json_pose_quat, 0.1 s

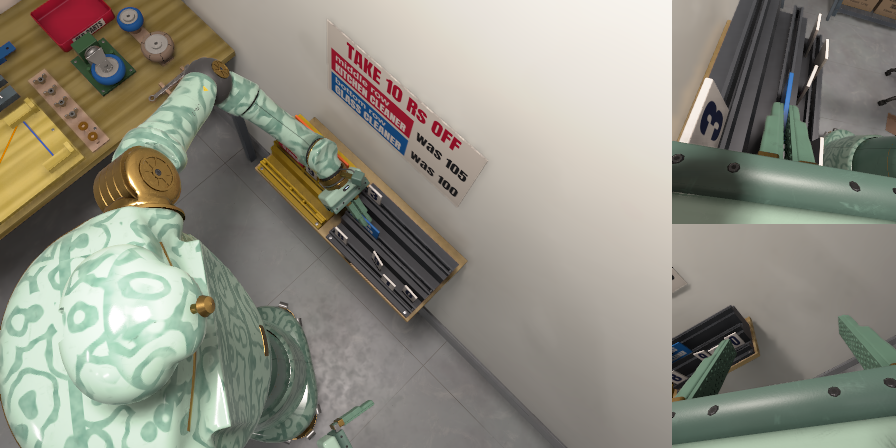R 326 -219 220, 90 32 -29, 28 -94 -18, 110. L 416 250 119, 39 -66 -64, -86 -51 -1, 4. Base. Camera 250 -129 1373, 7 29 -95, 97 -23 0
{"right": {"position": [0.326, -0.219, 0.220], "rotation": [0.155, -0.801, -0.062, -0.575], "gripper": 0.110}, "left": {"position": [0.416, 0.250, 0.119], "rotation": [0.206, 0.787, -0.450, 0.369], "gripper": 0.004}, "base": [0.000, 0.000, 0.000]}

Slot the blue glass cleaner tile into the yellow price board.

{"left": {"position": [0.416, 0.250, 0.132], "gripper": 0.000}}
